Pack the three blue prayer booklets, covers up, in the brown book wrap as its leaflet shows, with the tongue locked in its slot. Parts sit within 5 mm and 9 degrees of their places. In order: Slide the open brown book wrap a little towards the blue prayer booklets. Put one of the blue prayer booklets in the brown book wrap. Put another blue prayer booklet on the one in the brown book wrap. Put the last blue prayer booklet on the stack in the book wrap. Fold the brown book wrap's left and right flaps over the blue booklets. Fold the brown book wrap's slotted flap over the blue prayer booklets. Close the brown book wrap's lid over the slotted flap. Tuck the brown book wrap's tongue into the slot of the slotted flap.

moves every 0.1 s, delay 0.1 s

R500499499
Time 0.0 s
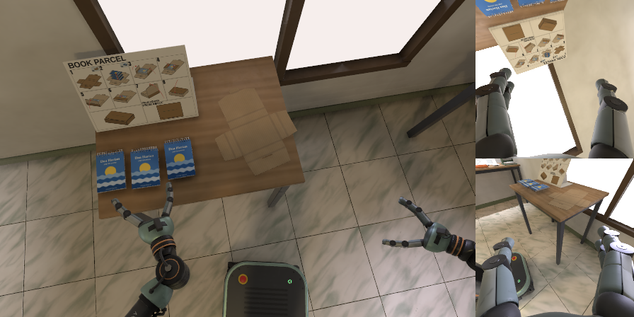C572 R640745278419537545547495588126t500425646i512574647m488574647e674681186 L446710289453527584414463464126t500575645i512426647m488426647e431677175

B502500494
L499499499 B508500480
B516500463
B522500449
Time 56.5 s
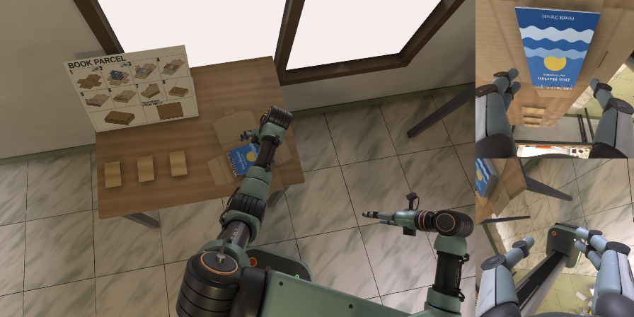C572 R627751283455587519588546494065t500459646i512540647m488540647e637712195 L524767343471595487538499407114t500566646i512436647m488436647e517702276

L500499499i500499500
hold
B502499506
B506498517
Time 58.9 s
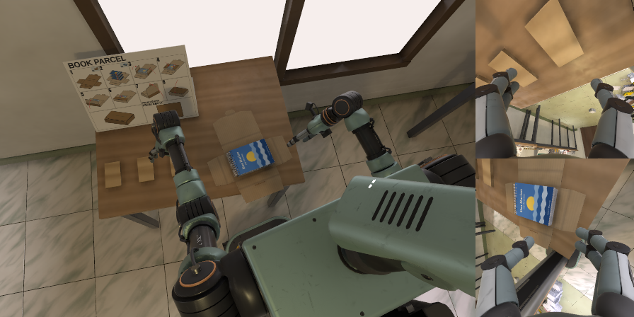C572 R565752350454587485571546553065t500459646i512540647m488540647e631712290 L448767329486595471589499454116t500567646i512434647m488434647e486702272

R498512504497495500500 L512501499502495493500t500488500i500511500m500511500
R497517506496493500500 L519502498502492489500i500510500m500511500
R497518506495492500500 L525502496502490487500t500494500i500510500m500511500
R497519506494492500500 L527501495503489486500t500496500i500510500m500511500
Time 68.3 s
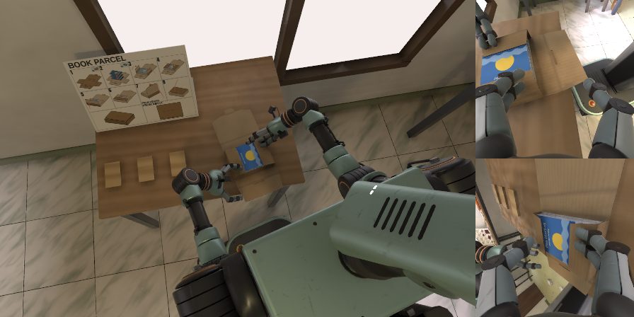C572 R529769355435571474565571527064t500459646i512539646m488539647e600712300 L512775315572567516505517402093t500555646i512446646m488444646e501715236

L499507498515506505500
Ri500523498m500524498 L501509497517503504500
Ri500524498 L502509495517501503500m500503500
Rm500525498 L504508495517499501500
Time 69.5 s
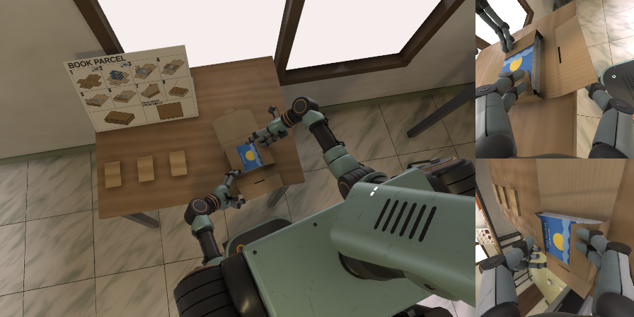C572 R529769355434571474565571527065t500459646i512541646m488541646e600712300 L516780314564558551525547415092t500555645i512446646m488447647e509714218

L500491509482497494500
L499491510482497493500
L499491512482497493500
L498491513483497492500
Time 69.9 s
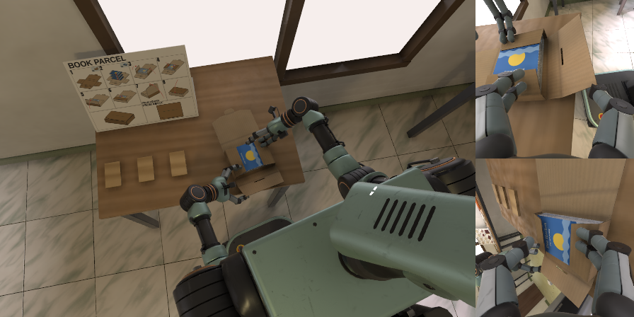C572 R529769355434571474565571527065t500459646i512541646m488541646e600712300 L515776317568563538533521408092t500556645i512446646m488447647e507715225

L498491515483497491500m500499500
L497492518484496491500
Rm500523499 L496492521484496491500
Ri500521499 L493492526485496492500
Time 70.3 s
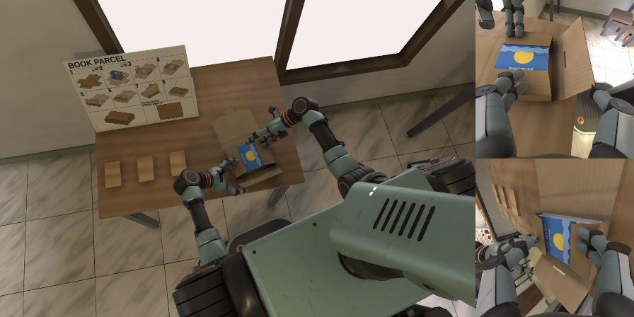C572 R529769355435571474565570527066t500459646i512541647m488541646e600712300 L514772322574561527538494408092t500556645i512446646m488447647e502715236

L490494530488496493500m500498500
Rm500522499 L489498531494498496500
L487500531500501500500t500498500
L485503524507501505500t500498501
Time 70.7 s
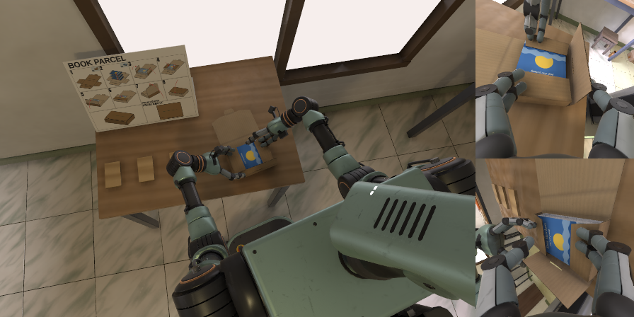C572 R529769355435571474565571527065t500459646i512541647m488541646e600712300 L508770336579558521540479411093t500557645i512446646m488447647e492711255

L484506517512498509500m500498500
L485509508512494510500t500496501
L487511502512491510500t500494501m500501500
L490511499509490508500t500493500m500501500
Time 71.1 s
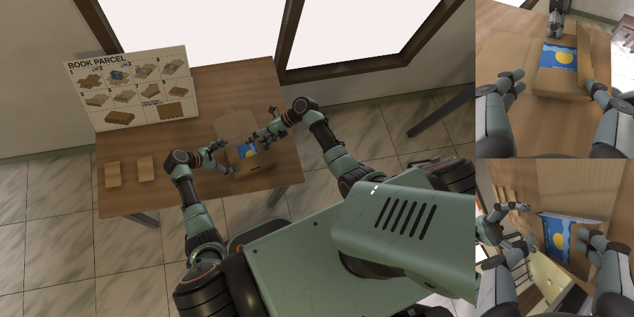C572 R529769355434571474565571527065t500459646i512541647m488541647e600712300 L503773341570562535546497411096t500558646i512446646m488445647e492712253

L492510497506490505500
R503506498 L494509497502490502500t500494500
R500498497i500520500 L495508497499490500500
R499491499i500518499 L496509496498491499500
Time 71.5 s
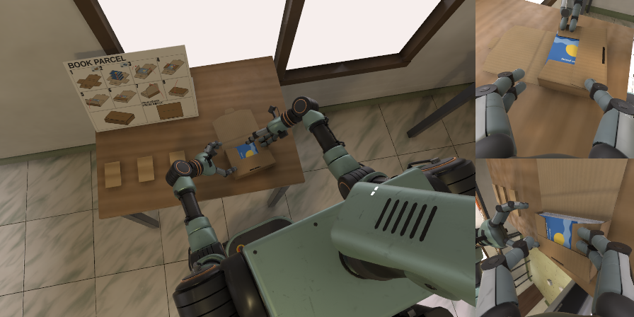C572 R529768355434571474565571528069t500459646i512545647m488545647e600712299 L500775340561563548559503420094t500557645i512446646m488446647e495714244

R498485502i500513499m500515498 L496508496498491499500t500492501
R497488517500505499500i500505499m500507499 L498507496499494500500
R497495536501513497500i500489501m500491501 Lt500491501
R498502547501517495500i500483500m500483501 Lt500491501
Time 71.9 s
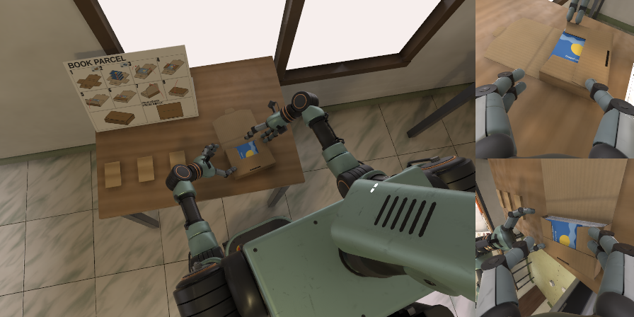C572 R528764360434572477568569523084t500459646i512558646m488560646e599712300 L498776339559562551567497426095t500558645i512446646m488446647e495715241

R499504549501517495500i500485500m500483501 Lt500490501
R499503549501518495500i500491500m500488500
R499503549501519495500i500496500 Lt500489502
R498508545501516496500
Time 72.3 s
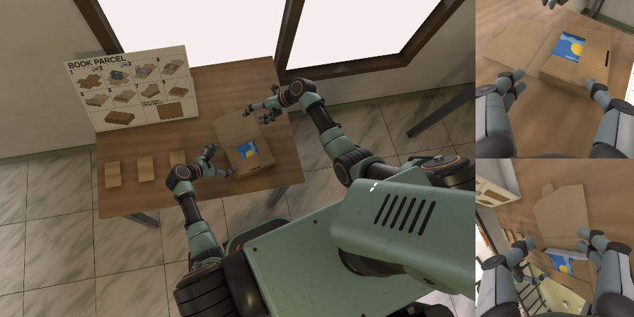C572 R527765382436577495577564504066t500459646i512542647m488542647e596708312 L498776339559562551567497426095t500557645i512446646m488446647e495715241

R496515541501512496500 Lt500489502
R496517530501508497500 Lt500489501
R496514515 Lt500489501
R497509505 Lt500488501
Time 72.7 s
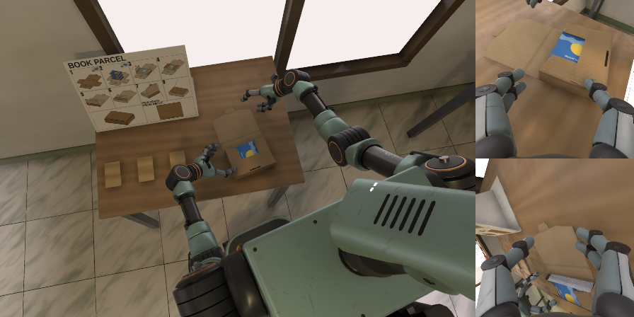C572 R525772398440580505579560492065t500459646i512541647m488541647e590699325 L498776339559562551567496426094t500557646i512446646m488446647e495715241

hold
R500500500
Lt500487501
hold
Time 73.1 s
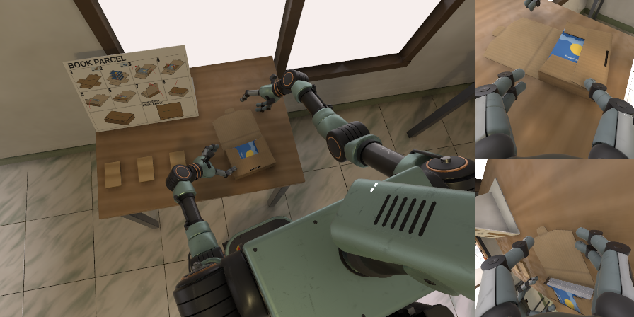C572 R525773399440580506579560492065t500459646i512541647m488541647e589697327 L498776339559562551567497426093t500556646i512446646m488446647e495715241

R498505499
R496512499
R495514499 Lt500487500
R496509500
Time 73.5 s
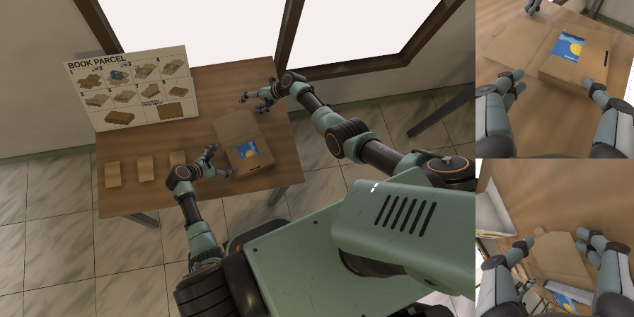C572 R523777398440580506579560492065t500459646i512541647m488541647e587695329 L498776339559562551567497426093t500556646i512446646m488446647e495715241

R496505498
R495503496m500501500
R494502496
R494501496i500502500
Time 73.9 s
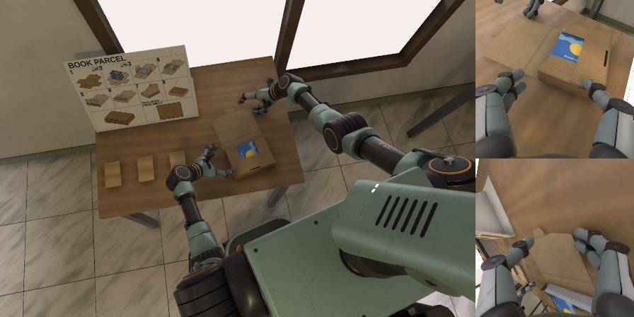C572 R522778398440580506580560493063t500459646i512539646m488539646e585692332 L498776339559562551567497426092t500555645i512446646m488446647e495715241

R495499497m500503500 Lt500488501
R496496497i500502500
R497493497i500501500
R499491497m500499500
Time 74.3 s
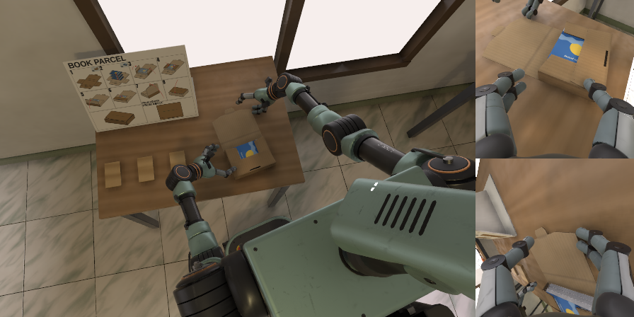C572 R520777398441580506580560493066t500459646i512541646m488543646e585693330 L498776339560562551567496426092t500555645i512446646m488446647e495715241

R503494498m500497500
R507500500
R506506502m500497500
R503510502
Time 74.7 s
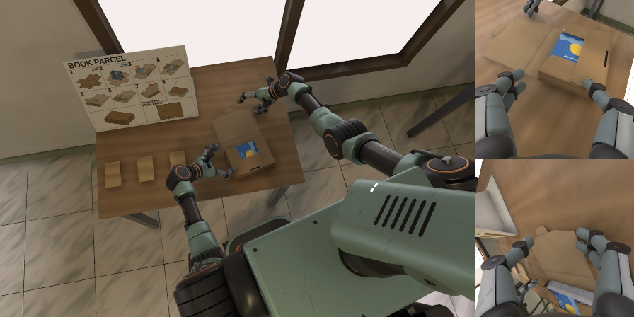C572 R522776398440580506580560493066t500459646i512541646m488541646e586695328 L498776339559562551567497426092t500555645i512446646m488446647e495715241

R498509499m500499500
R494504497
R493499495501500500500i500501501m500502501
R496494495503500501500i500502501
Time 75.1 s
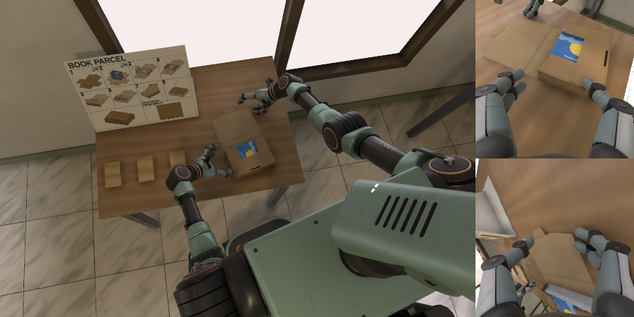C572 R521778398440580507580560493064t500459646i512539646m488539646e585691332 L498776339559562551567497426092t500555645i512446646m488446647e495715241

R499489494506500503500
R501485491510500505500
R502483489513500506500
R503481487515500507500i500499500
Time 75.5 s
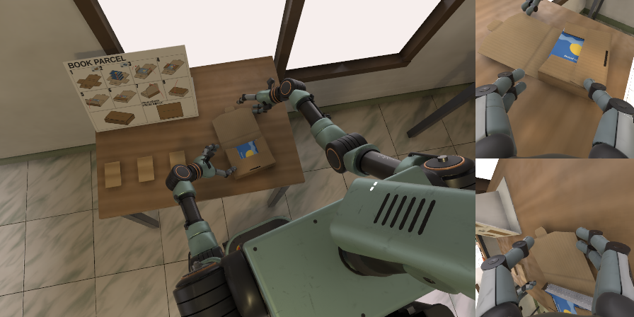C572 R521773396437576516577564501066t500459646i512541647m488542647e589702320 L498776339560562551567496426092t500555645i512446646m488446647e495715241

R503479485517500508500m500498500
R504480484517500508500m500497499
R505480482517501508500m500496499
R506480480516500507500m500495499 Lt500488501
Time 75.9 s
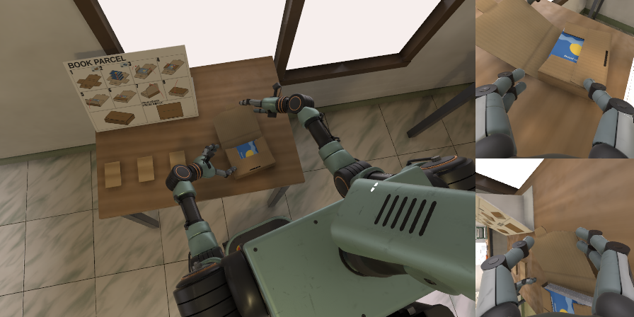C572 R523764391429562534569570518066t500459646i512540647m488543647e597711303 L498776339560562551567496426092t500555645i512446646m488446647e495715241

R507480478516500507500
R508481476515500507500m500495500
R509483474514500506500
R509486474512500506500m500495500 Lt500489501
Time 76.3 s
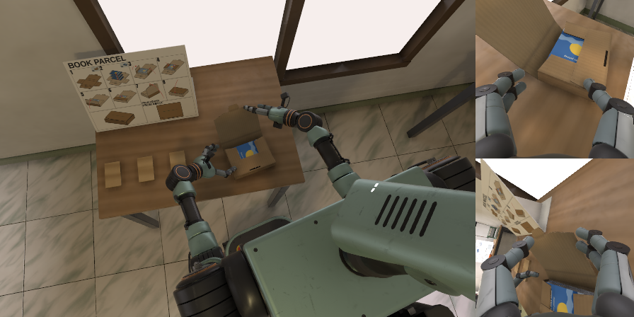C572 R527756382424545547563570535066t500459646i512540647m488542647e603715286 L498776339560562551567496426092t500555645i512446646m488446647e495715241

R508488473511500506500
R508490472509500505500
R506493478506500503500
R503497488
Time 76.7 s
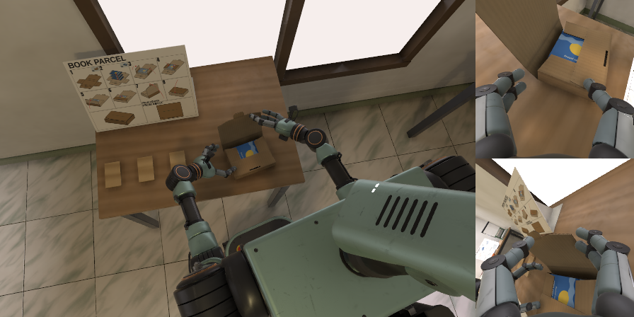C572 R531750372422531553558567546065t500459646i512540647m488541647e609715271 L498776339559562551567497426092t500555645i512446646m488446647e495715241

hold
Rm500496500 Lt500490501
hold
R500502502501495500500
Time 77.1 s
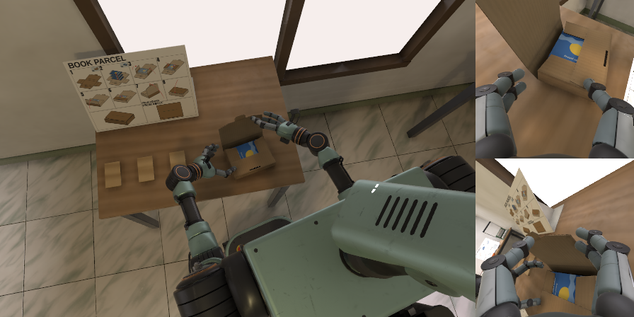C572 R532750371421530554558567547065t500459646i512540647m488540647e610715268 L498776339559562551567497426092t500555646i512446646m488446647e495715241

R504504508503488498500 Lt500490501
R504511518505484497500m500496499 Lt500491501
R498520530506483497500m500499500
R494525532506485497500m500502500
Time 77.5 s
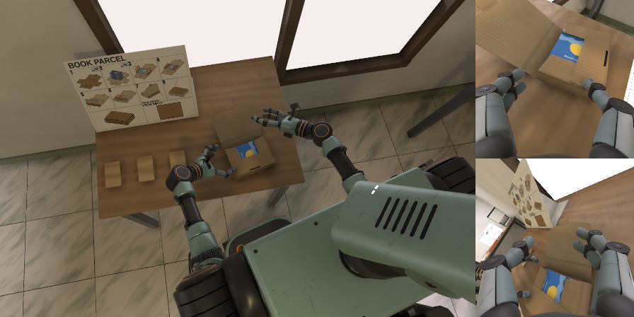C572 R532754376414530541550562561063t500459646i512540647m488537646e614715279 L498776339559562551567497426092t500555646i512446646m488446647e495715241

R494526525505487496500m500504501
R494528518504488496500m500503500
R494526512504488497500
R494522506504488497500 Lt500491501
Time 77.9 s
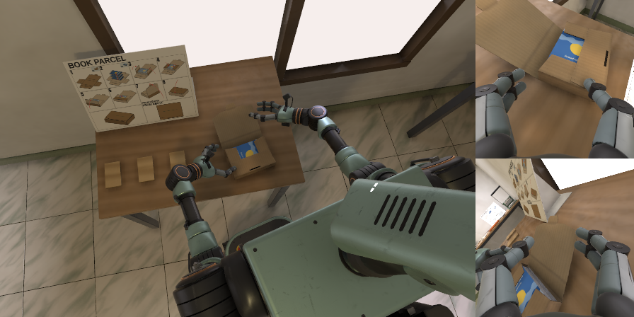C572 R529766386408531525538554575065t500459646i512540647m488540647e608712302 L498776339559562551567497426093t500556646i512446646m488446647e495715241

R494520502504489496500
R490513498504488496500
R485503492505485496500
R488492489506483495500
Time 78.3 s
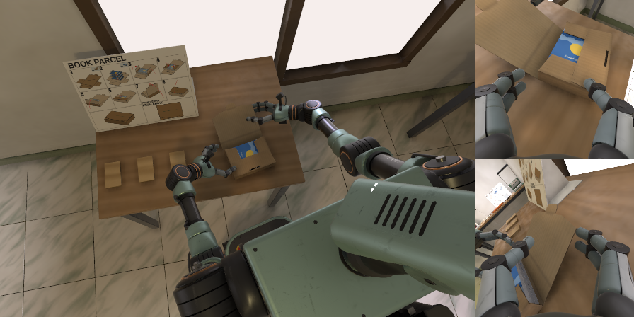C572 R525772386406533510526548584065t500459646i512540647m488540646e600705319 L498776339559562551567497426093t500556646i512446646m488446647e495715241

R498482488506483495500
R506475484506484496500
R510470479506484496500
R512469474505484496500
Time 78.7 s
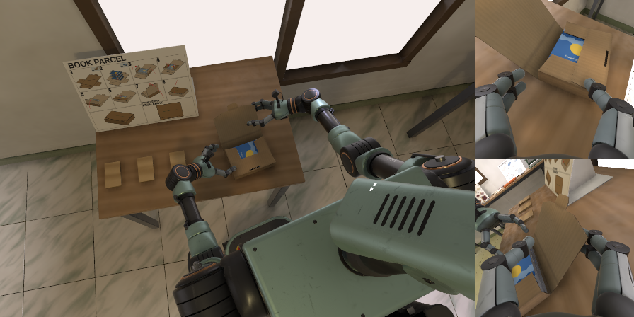C572 R525764379409540490506538593065t500459646i512540647m488540646e601705319 L498776339559562551567497426093t500556646i512446646m488446647e495715241

R513472468505484497500
R515478463506483497500i500500499
R516486460506482497500
R515493460505485498500
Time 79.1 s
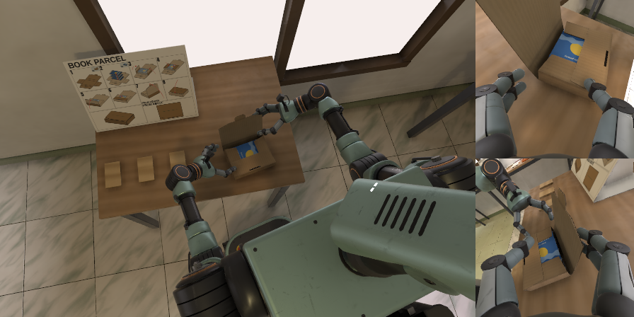C572 R532753364416547472485529594065t500459646i512540647m488541646e608710309 L498776339559562551567497426093t500556646i512446646m488446647e495715241

R513500460
R510507462500498500500
R506513467
R500517474m500497501
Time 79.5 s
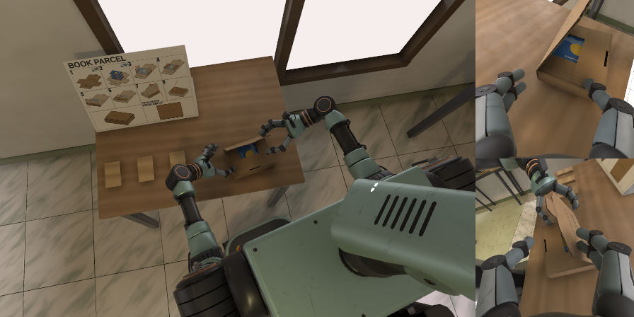C572 R538755347420550466476526594066t500459646i512540646m488543646e614713296 L498776339559562551567497426093t500555646i512446646m488446647e495715241

R493519482
R486518489m500496501
R479516493m500497500
R476514496501499500500
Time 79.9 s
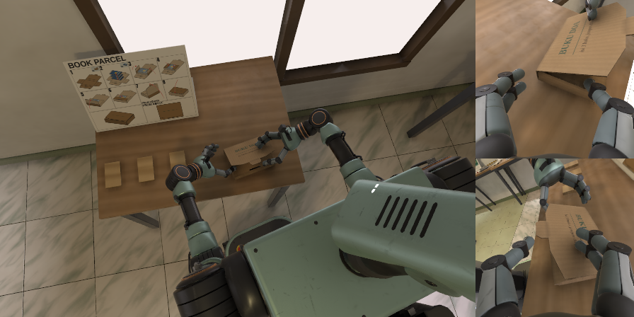C572 R534762340420549466476526593065t500459646i512540646m488540647e612715290 L498776339559562551567497426093t500555646i512446646m488446647e495715241

R476513499504497501500 Lt500492500
R482510500507496502500
R493507496511497503500
R501505494513499503500m500501500 Lt500492501
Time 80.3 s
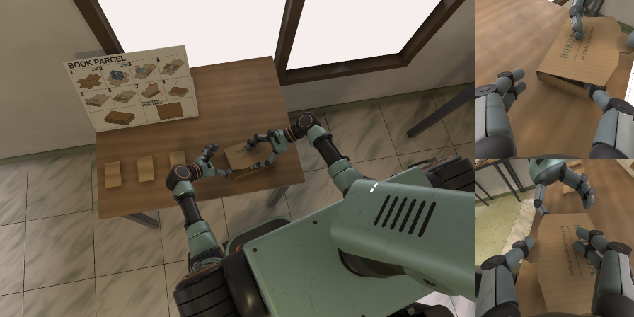C572 R525767339420549466471518594064t500459646i512540646m488538647e604715291 L498776339559562551567497426093t500556645i512446646m488446647e495715241

R503505493513500503500
R502505495512500503500t500499500
R501505498511500503500
R500505500510500503500 Lt500492501
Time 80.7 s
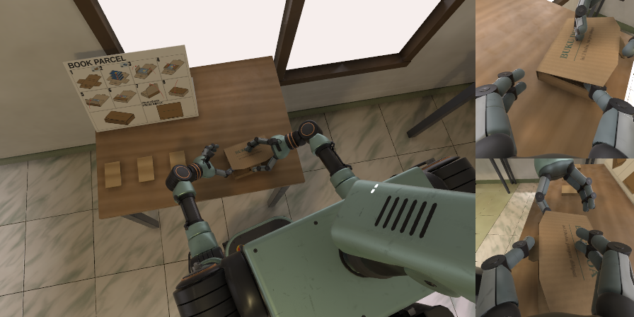C572 R526769337417551475470498595065t500459646i512540646m488540647e605715284 L498776339559562551567497426093t500556645i512446646m488446647e495715241

R500505502509500502500
R500505503506500501500
R500503502m500501500
hold
